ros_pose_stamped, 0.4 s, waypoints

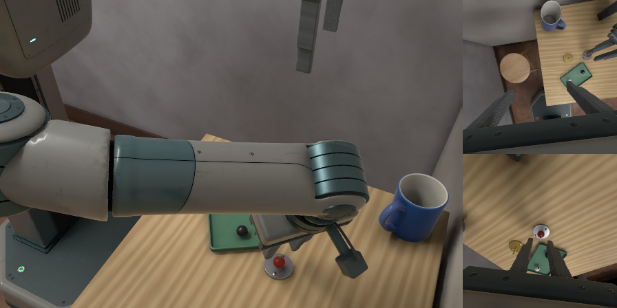R 696 -193 58, -24 24 -94, -70 -71 0, 34. L 646 59 271, 0 0 -100, 0 -100 0, 128. Camera 811 -605 668, -31 65 -70, 90 43 0
right_pose: {position: {x: 0.6957, y: -0.1927, z: 0.0580}, orientation: {x: -0.911, y: 0.375, z: 0.160, w: 0.065}}
right_gripper: {position: 0.0343}
left_pose: {position: {x: 0.6463, y: 0.0594, z: 0.2711}, orientation: {x: -1.000, y: -0.001, z: 0.001, w: 0.001}}
left_gripper: {position: 0.1280}

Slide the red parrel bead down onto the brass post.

right_pose: {position: {x: 0.6950, y: -0.1927, z: 0.0451}, orientation: {x: -0.909, y: 0.379, z: 0.161, w: 0.065}}
right_gripper: {position: 0.0313}
left_pose: {position: {x: 0.6464, y: 0.0593, z: 0.2710}, orientation: {x: -1.000, y: -0.001, z: 0.001, w: 0.000}}
